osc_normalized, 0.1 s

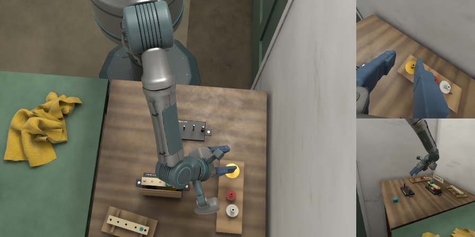R 692 187 90, -7 71 -70, 100 9 -1, 46. Base. Camera 925 -16 1315, -32 6 -94, 18 98 0

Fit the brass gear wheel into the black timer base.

[0.026, 0.033, -0.043, 0.020, -0.001, -0.041, -0.02, 0.000, 0.000, 0.000]
